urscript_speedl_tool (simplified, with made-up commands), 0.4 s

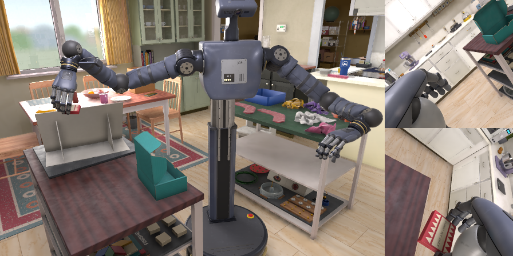R -481 276 1021, -28 96 8, 21 14 -97, 55, tips 15 12 124, 21 82 126, 4 82 125, -13 76 122, -27 78 109. L 492 470 937, -39 91 -16, 84 42 34, 71, tips 15 -4 125, 21 -90 126, 4 -90 125, -12 -91 121, -27 -91 108. Base. Camera 1468, -1 34 94, 100 2 0

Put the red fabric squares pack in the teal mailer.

right: speedl(in_tool([-0.001, -0.001, 0.002, 0.00, 0.00, 0.00]), a=5)
right: rq_move(148)
right: set_thumb([0.000, 0.000, 0.000])
right: set_index([0.000, 0.000, 0.000])
right: set_middle([0.000, 0.000, 0.000])
right: set_ring([0.000, 0.000, 0.000])
right: set_little([0.000, 0.000, 0.000])
left: speedl(in_tool([0.000, 0.000, 0.000, 0.00, 0.00, 0.00]), a=5)
left: rq_move(66)
left: set_thumb([0.000, 0.000, 0.000])
left: set_index([0.000, 0.000, 0.000])
left: set_middle([0.000, 0.000, 0.000])
left: set_ring([0.000, 0.000, 0.000])
left: set_little([0.000, 0.000, 0.000])
set_base([0.002, 0.000, -0.617])
